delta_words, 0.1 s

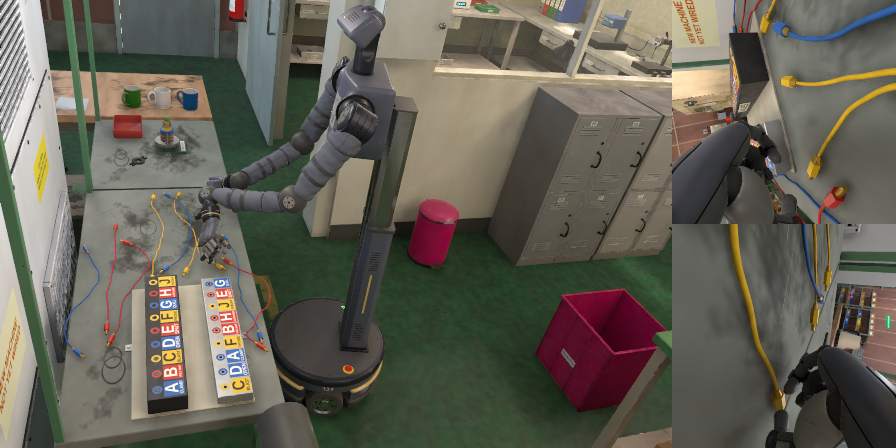R -311 1232 1967, 2 64 77, -99 11 -7, 9, tips 17 29 105, 18 63 107, 6 43 73, -10 40 65, -21 39 58. L -221 1198 1503, 69 64 -34, 52 -11 85, 23, tips 16 -21 107, 17 -73 107, 6 -44 75, -10 -40 66, -21 -39 60. Base. Camera 1237, 8 55 83, 99 -14 0

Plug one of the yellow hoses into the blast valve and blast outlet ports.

R down 1 away 1 tipaway 0 open 3t500498501i499503501m500500502r500500501l500500501 L right 0 open 1t500500500i500500500m500500500r500500500l500500499 B500500500
